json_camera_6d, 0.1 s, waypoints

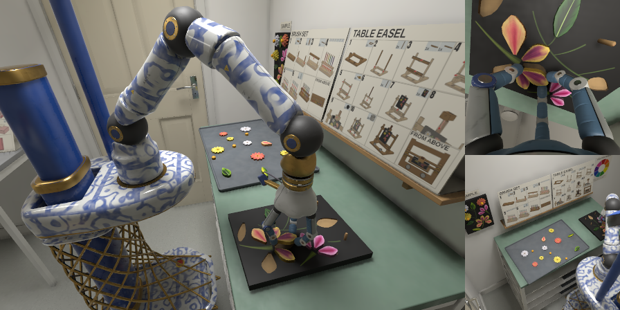R 139 186 516, 6 88 48, 98 -16 15, 35, tips 0 -44 147, 14 8 147, -15 8 148. Base. Camera 470, -6 -87 -49
{"arm": {"position": [0.139, 0.186, 0.516], "rotation": [-0.210, -0.458, 0.864, 0.976, -0.155, 0.155], "gripper": 0.035, "thumb": [0.000, -0.044, 0.147], "index": [0.014, 0.008, 0.147], "middle": [-0.015, 0.008, 0.148]}, "base": [0.000, 0.000, 0.000]}

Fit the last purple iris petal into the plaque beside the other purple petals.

{"arm": {"position": [0.136, 0.193, 0.521], "rotation": [-0.253, -0.455, 0.854, 0.966, -0.169, 0.196], "gripper": 0.032, "thumb": [0.000, -0.043, 0.147], "index": [0.013, 0.007, 0.147], "middle": [-0.014, 0.006, 0.147]}, "base": [0.000, 0.000, 0.000]}
